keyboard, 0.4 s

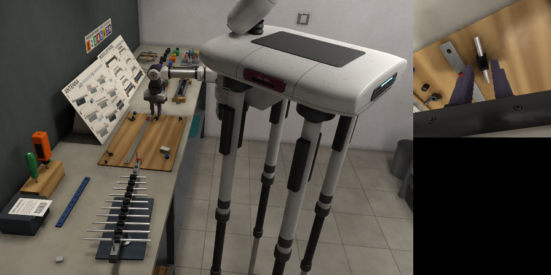R -226 870 1612, -1 100 0, 96 1 -29, 26. Base. Camera 917, 2 53 85, 100 -4 0

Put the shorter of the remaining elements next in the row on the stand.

> d1 f20 s1
